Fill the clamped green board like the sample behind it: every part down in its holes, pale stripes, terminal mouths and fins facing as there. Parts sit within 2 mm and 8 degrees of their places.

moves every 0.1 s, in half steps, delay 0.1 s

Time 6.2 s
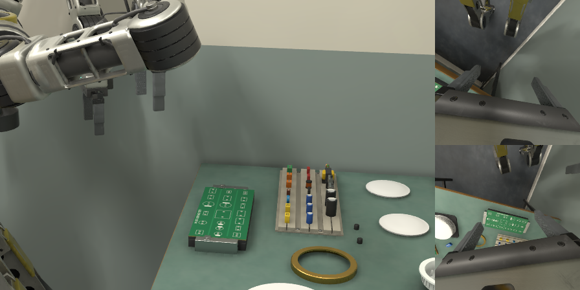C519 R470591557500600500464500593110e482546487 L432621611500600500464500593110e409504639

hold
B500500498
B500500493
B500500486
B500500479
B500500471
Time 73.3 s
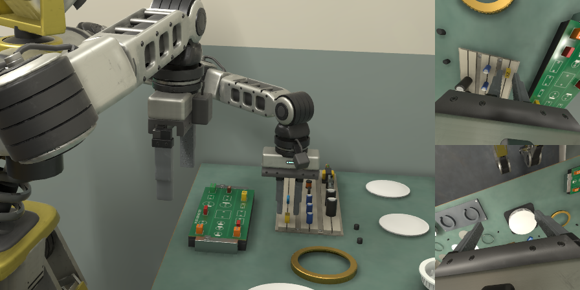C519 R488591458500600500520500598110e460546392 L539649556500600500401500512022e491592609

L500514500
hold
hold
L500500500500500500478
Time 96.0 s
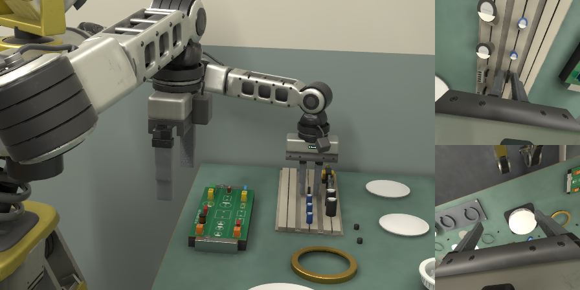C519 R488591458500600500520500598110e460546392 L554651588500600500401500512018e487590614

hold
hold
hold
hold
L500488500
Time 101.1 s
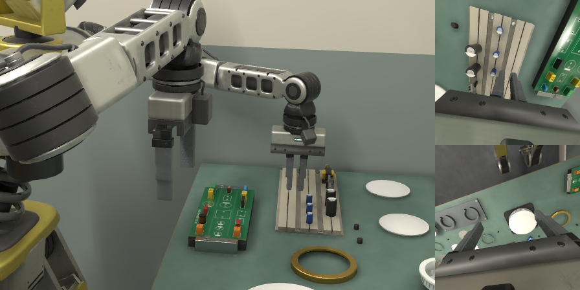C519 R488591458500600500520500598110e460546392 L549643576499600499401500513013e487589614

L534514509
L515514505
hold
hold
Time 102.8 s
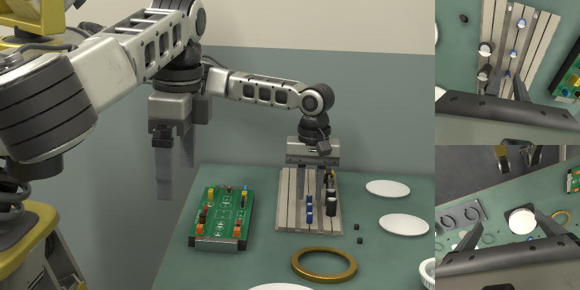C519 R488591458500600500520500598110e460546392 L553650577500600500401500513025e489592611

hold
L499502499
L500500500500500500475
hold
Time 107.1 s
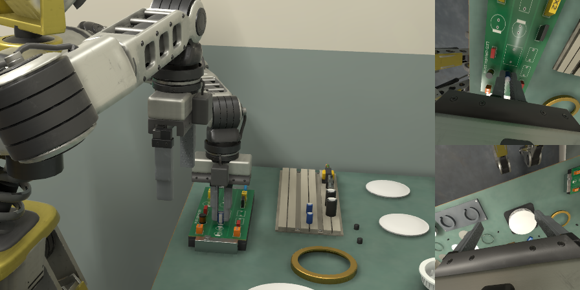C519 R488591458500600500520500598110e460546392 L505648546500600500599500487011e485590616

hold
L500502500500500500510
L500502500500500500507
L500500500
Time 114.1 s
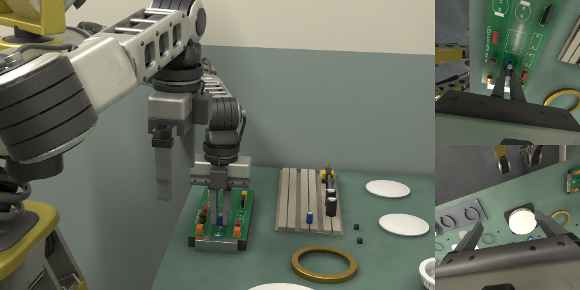C519 R488591458500600500520500598110e460546392 L504647540500600500599500487011e489592611

L500508500
hold
L500502500
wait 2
L500502500500500500510
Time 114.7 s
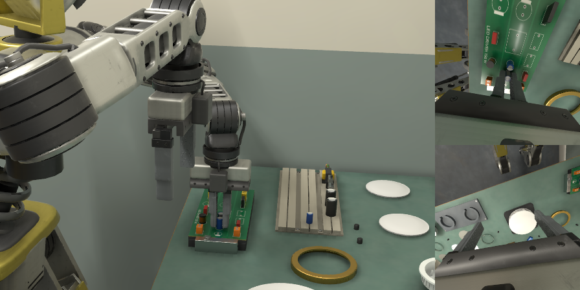C519 R488591458500600500520500598110e460546392 L504648540500600500599500487011e489592611

L500502500500500500507
hold
hold
L500494500
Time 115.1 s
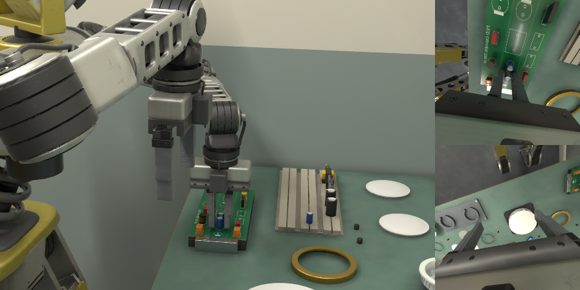C519 R488591458500600500520500598110e460546392 L504648540500600500599500487018e489593611

L500482500
L501472501
L501470501
L511476503
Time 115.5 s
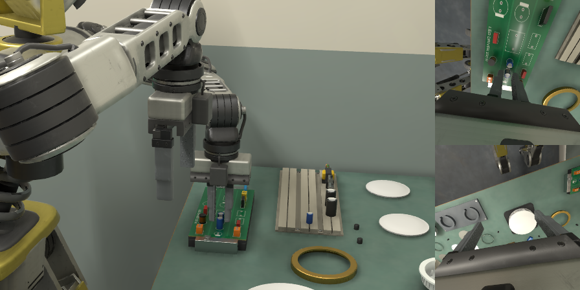C519 R488591458500600500520500598110e460546392 L504643541500600500599500487018e490591611

L530488508
L553496515
L576500524
L593500527500500500506
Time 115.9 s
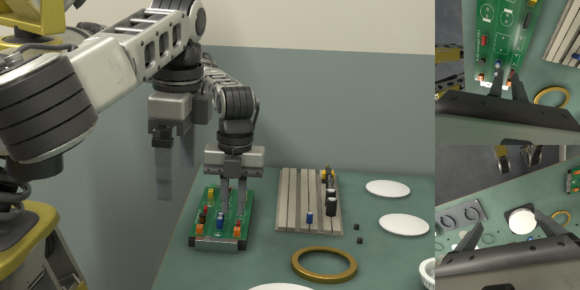C519 R488591458500600500520500598110e460546392 L515641544500600500599500487018e490589611

L601500530
L603500531
L603500531
L594504528
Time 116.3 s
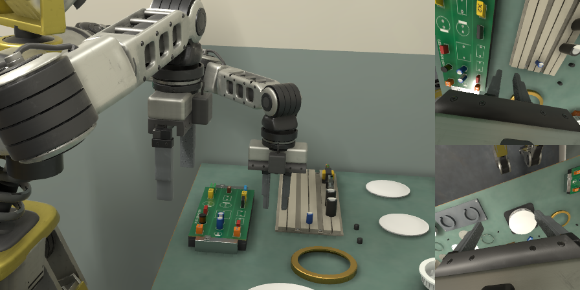C519 R488591458500600500520500598110e460546392 L537641550499600500599500487024e494588608

L580510523
L556514515
L531516509
L513514504
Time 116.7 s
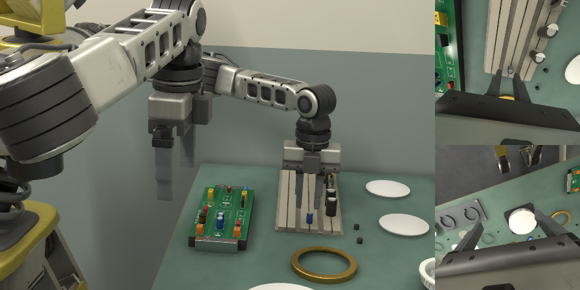C519 R488591458500600500520500598110e460546392 L550644554500600500599500487024e497589604

hold
hold
hold
L500500500
hold
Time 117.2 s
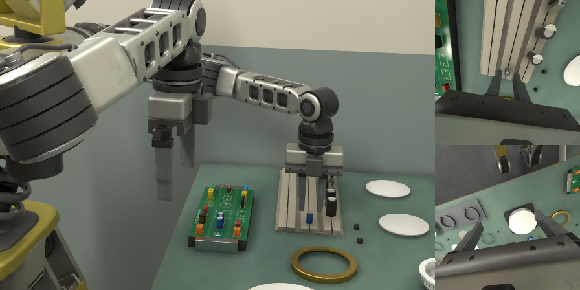C519 R488591458500600500520500598110e460546392 L550645554500600500599500487024e497589604

hold
L500504500
L499510499500498500500
L499520499
L500528500
L500524500
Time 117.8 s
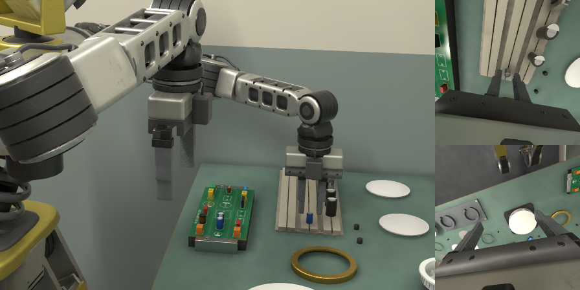C519 R488591458500600500520500598110e460546392 L550648554500600500599500488024e497591603

L500514500
hold
hold
L500500500500500500475
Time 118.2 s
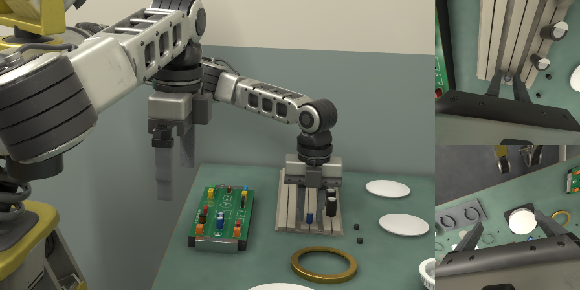C519 R488591458500600500520500598110e460546392 L550651554500600500599500488024e497591603

hold
hold
hold
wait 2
L500488500e503488503
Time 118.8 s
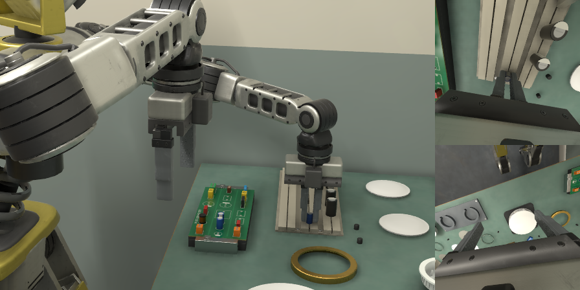C519 R488591458500600500520500598110e460546392 L550651554500600500599500488011e497591603

L499474499500496500500
L493454496500484500500
L483444491500468500500
L470454490500444500500
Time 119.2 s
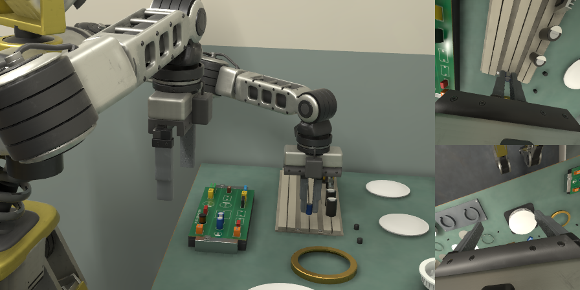C519 R488591458500600500520500598110e460546392 L548642553500600500600500500011e497588604

L459476484500422500500
L451492481500406503500
L448498478499400501500
L447502479500398500500
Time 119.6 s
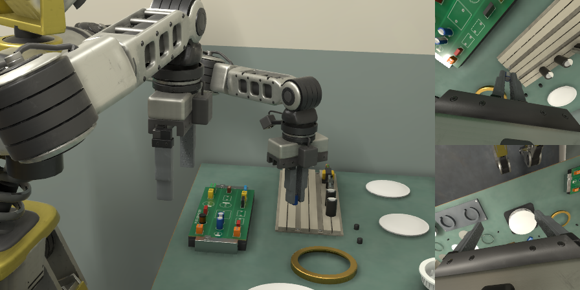C519 R488591458500600500520500598110e460546392 L538639549500600500579500561011e495589607

L448500478500396500500e491508506
L448500478499396501500e493508504
L448500478499396501500e493512501
L448502478500396500500e493516498
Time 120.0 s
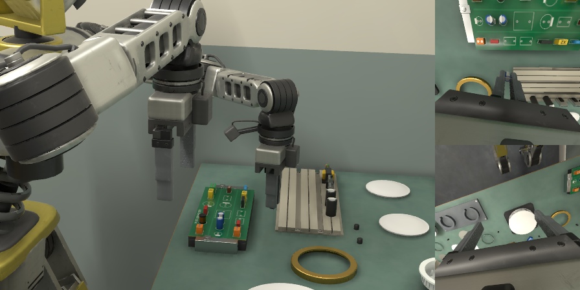C519 R488591458500600500520500598110e460546392 L527639545500600500515500599011e493592608

L447500476500398500500e494516497
L448500478499398501500
L448500478499396501500
L448500478500396500500
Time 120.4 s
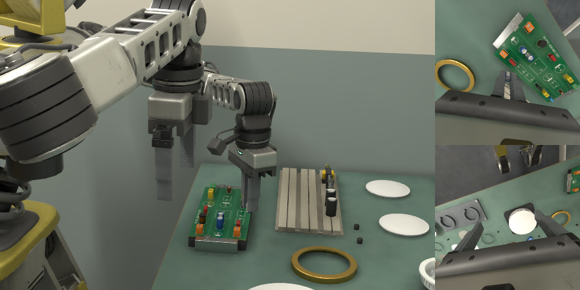C519 R488591458500600500520500598110e460546392 L516639540500600500443500582011e492596607

L448500478500398500500
L454504481500406500500
L459508484499418501500
L472520488499444501500
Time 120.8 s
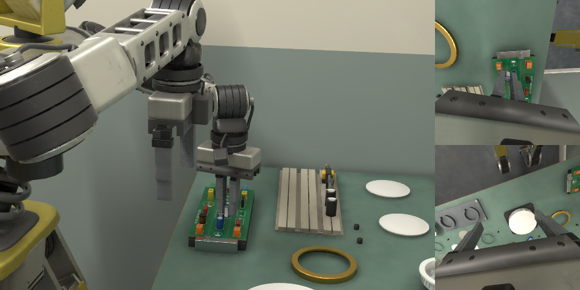C519 R488591458500600500520500598110e460546392 L506639536500600500404500527011e490602604

L483532494501468501500
L493530498500484500500e493508498
L499520499e497500503
L500510500500500500500
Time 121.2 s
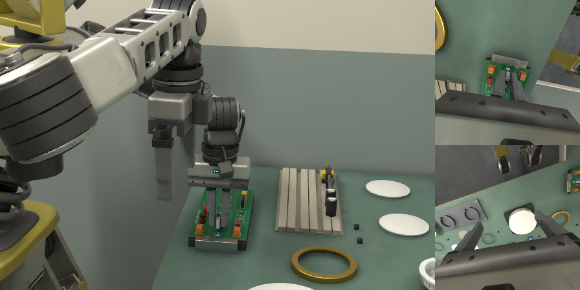C519 R488591458500600500520500598110e460546392 L503645535500600500401500512011e489604604

hold
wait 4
L500502500
L500506500
L500510500
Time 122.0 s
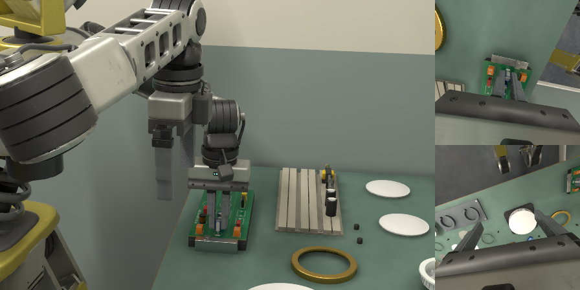C519 R488591458500600500520500598110e460546392 L503646535500600500401500512011e489604604

L500512500
L500510500
hold
hold
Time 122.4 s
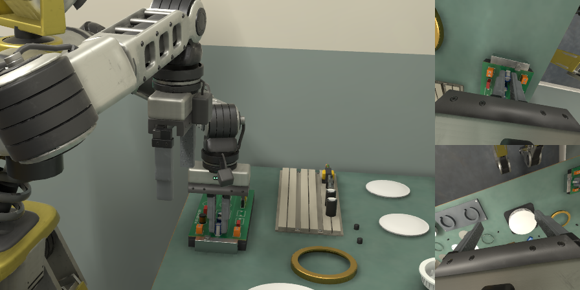C519 R488591458500600500520500598110e460546392 L504648535500600500401500512011e488605604

L500502500500500500510
L500502500500500500507
hold
hold
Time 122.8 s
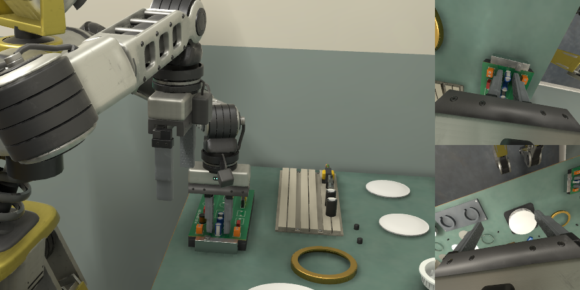C519 R488591458500600500520500598110e460546392 L504648535500600500401500512018e488605604

L500496500
L500484500
L500474500
L501468501
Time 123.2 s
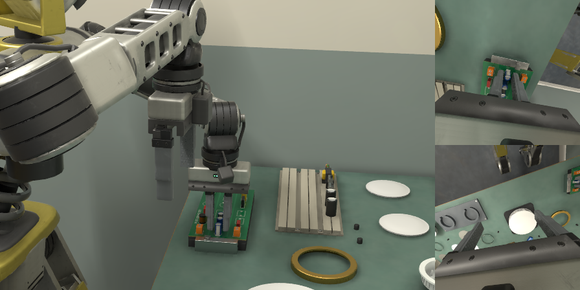C519 R488591458500600500520500598110e460546392 L503645535500600500401500512018e489604604

L507472510
L519486526
L535496544503500500500
L551500565
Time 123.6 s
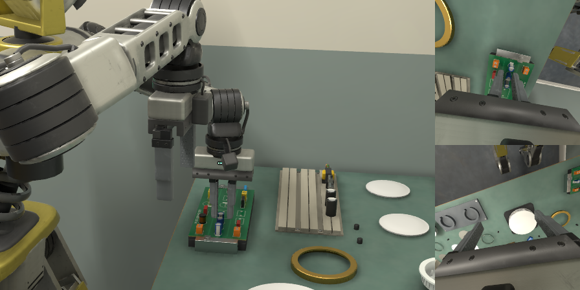C519 R488591458500600500520500598110e460546392 L508641540500600501401500512018e488600608

L559500579503500500507
L564502586
L568500587503500500500
L568500587504500499500
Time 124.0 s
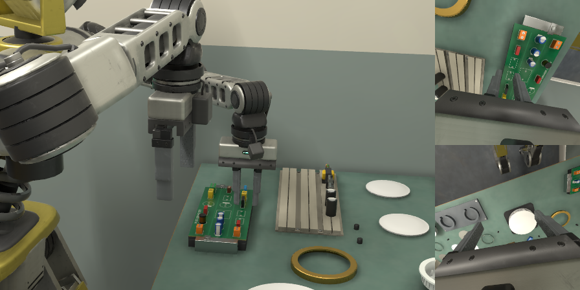C519 R488591458500600500520500598110e460546392 L521641558500600503401499512025e482593617

L568500587
L568500587503500497500
L568500587504500499500
L566500586
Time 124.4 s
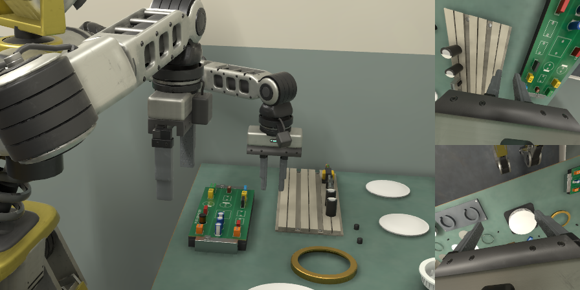C519 R488591458500600500520500598110e460546392 L536641577500600505401500512025e480588620

L566500586504500499500e507488499
L568500587
L568500587504500499500
L566500586
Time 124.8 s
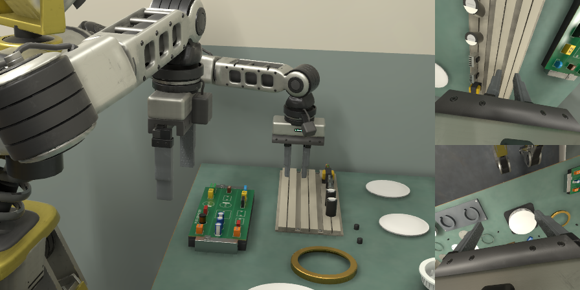C519 R488591458500600500520500598110e460546392 L550641596501600507401500512025e483587618

L566500586504502499500
L568500587
L564500580504500499500
L554502567
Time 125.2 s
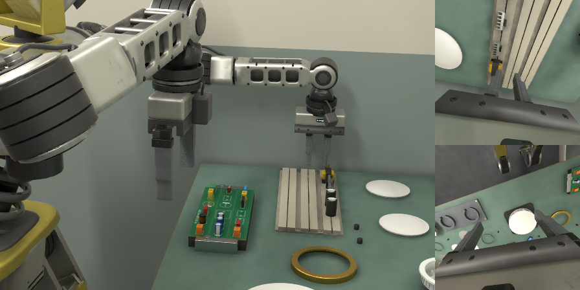C519 R488591458500600500520500598110e460546392 L564641614501600509401500512025e492587611

L540506547504500499500
L522512526
L511512512
hold
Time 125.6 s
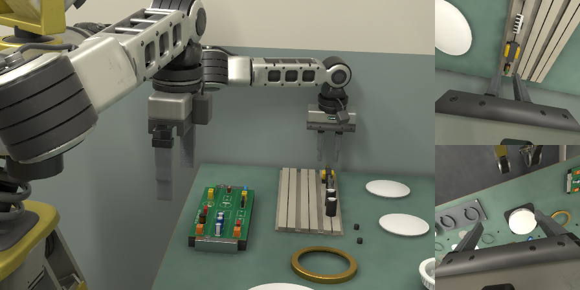C519 R488591458500600500520500598110e460546392 L570643621501600510401500512025e498586604

hold
hold
hold
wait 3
L500506500
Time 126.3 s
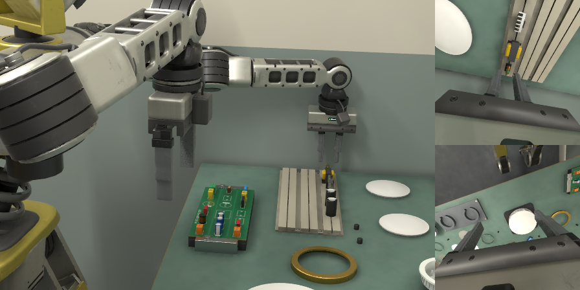C519 R488591458500600500520500598110e460546392 L570644621501599510401500512025e498586604

L500512500
L500524500
L501530499
L501526499
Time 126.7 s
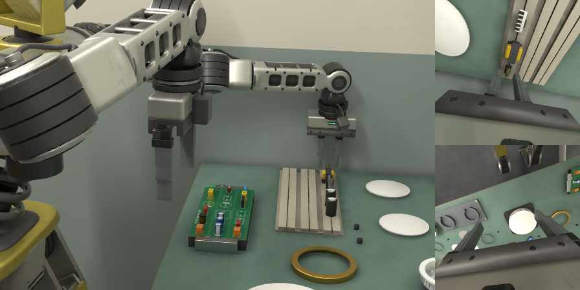C519 R488591458500600500520500598110e460546392 L570648621501599510401500512025e499587603

L500516500
L499508501
hold
hold
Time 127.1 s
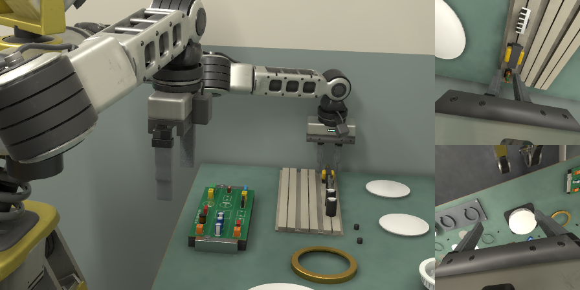C519 R488591458500600500520500598110e460546392 L570650622501599510401500512025e499588602

L500498500500500500474
hold
hold
hold
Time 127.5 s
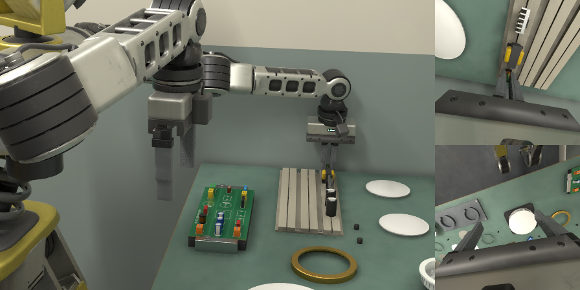C519 R488591458500600500520500598110e460546392 L570650622501599510401500512007e499588602

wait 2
L500490500
L500476500
L499456499
L496446496
